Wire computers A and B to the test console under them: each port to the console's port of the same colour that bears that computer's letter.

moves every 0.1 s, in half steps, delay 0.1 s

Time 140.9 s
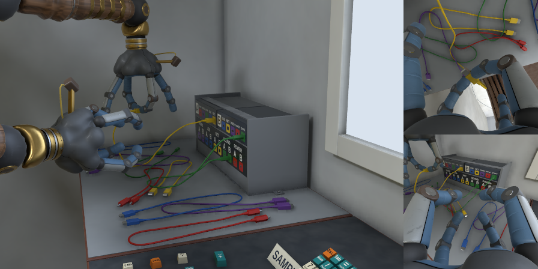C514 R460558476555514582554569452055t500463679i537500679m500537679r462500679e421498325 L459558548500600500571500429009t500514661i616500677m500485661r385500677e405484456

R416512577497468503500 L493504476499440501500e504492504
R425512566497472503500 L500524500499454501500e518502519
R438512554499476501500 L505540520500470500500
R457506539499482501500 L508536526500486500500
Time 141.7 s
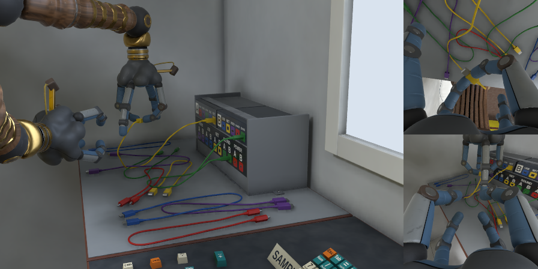C514 R435562501527518595565569469055t500463679i537500679m500537679r462500679e437503341 L459566549500600499596500472009t500514661i616500677m500485661r385500677e406486457

hold
hold
hold
L500502500
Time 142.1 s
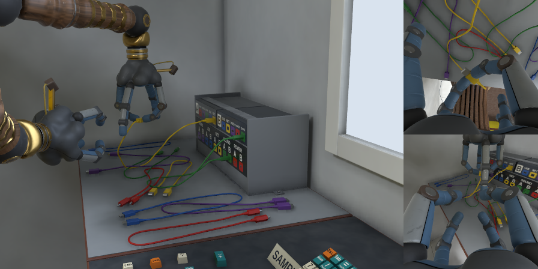C514 R435562500527518595565570469055t500463679i537500679m500537679r462500679e437502341 L459566549500600500596500472009t500514661i616500677m500485661r385500677e406486457

hold
hold
hold
R511496500 Lt500487491m500520484
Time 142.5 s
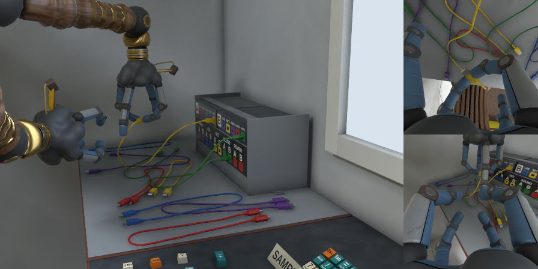C514 R435562500527518595565570469055t500463679i537500679m500537679r462500679e437502341 L459566549500600500596500472009t500514661i616500677m500485661r385500677e406486458

R527488505 Lt500489492m500517487r500500501
R542480512 Lt500491494m500515489
R553474521 Lt500492494m500513490
R554478548 Lt500493495m500512491
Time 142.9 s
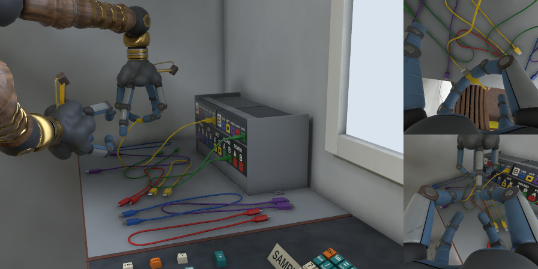C514 R442558503527518595565570469055t500463679i537500679m500537679r462500679e439499343 L459566549500600500596500472009t500514661i616500677m500485662r384500677e406486457

R546488580e574498601 Lm500511492
R541496613e564546613 Lt500494496m500511493
R538500627t500502500i497500500m500498500r503500500e558558627 Lm500510493
R527506604t500505500i494500500m500495500r506500500e554534620
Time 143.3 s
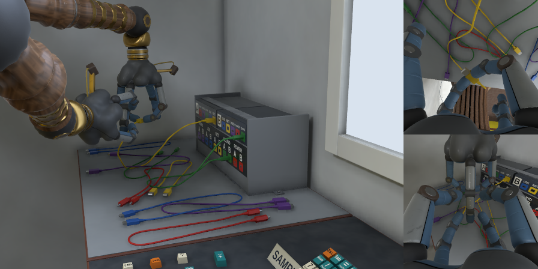C514 R452555523526518595565570469054t500463679i537500679m500537679r462500679e449502356 L460566550500600500596500472009t500514662i616500677m500485662r384500678e406486457

R516510568 Lt500495496m500509493
R509520538t500505500i494500500m500495500r506500500 Lm500509494
R507530524t500505500i494500500m500495500r506500500
R505532517t500505500i494500500m500495500r506500500
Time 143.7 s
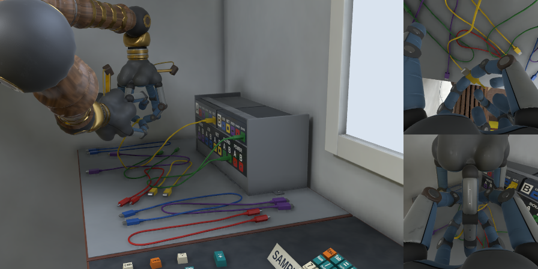C514 R456558538527518595565570469043t500469679i531500679m500531679r469500679e456508372 L459566549500600500596500472010t500514662i616500677m500485662r384500678e406486457

R503528514t500505500i494500499m500495500r506500499
R503520509t500505500i494500499m500495500r506500499
R501514504t500505500i494500500m500495500r506500500
R499506501t500505500m500494500r505500500
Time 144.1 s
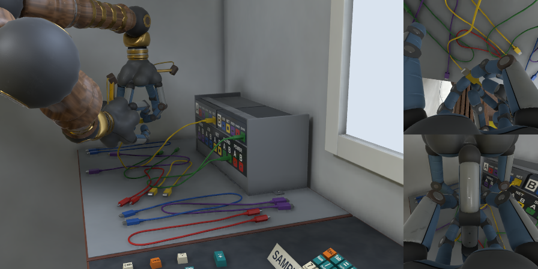C514 R457563541527517595565570469031t500475679i524500679m500526679r476500679e455513376 L460566549500600500596500472010t500514662i616500677m500485662r384500678e406486457

R499500499t500505500i495500500m500494500r505500500 L499498496
R500498497t500505500i494500500m500494500r506500500
R500498497t500505500i494500500m500494500r506500500 L500498497
Rt500505500i494500500m500494500r506500500 L499498499
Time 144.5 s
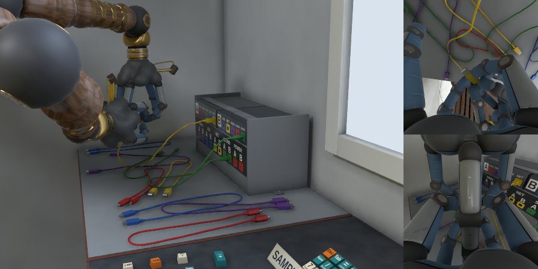C514 R457563542527517595565570469018t500482679i518500679m500519679r482500679e456514377 L459565549500600500596500472010t500514662i616500677m500485662r384500678e406486457

R500500500t500505500i494500499m500494499r506500499 L499498499
R500498503t500500499i498500499m500493499r506500499 L499498496
Rt500499499m500494499r502500499 L499496496t500496497m500507495
R501498501m500494500 Lt500498499m499503498
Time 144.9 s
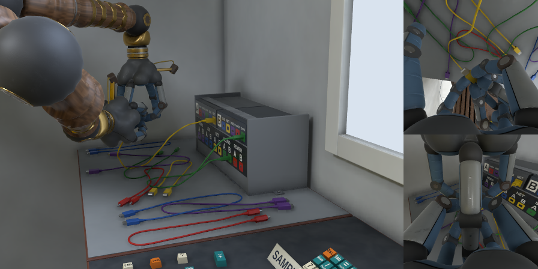C514 R457563542527518595565570469009t500484679i515500680m500513679r486500680e456513377 L460565550500600500596500472010t500514662i616500677m501485662r384500678e406486457

R503498503m500494499 Lt500501500m499500500
Rt500503498i494500497m500495496r508500496 L500498494m499499500
R500498500t500507497i489500494m500490493r513500493 L499498496t500502500m499498500
R499498499t500510495i484500491m500485490r518500490 L499498496t500503500
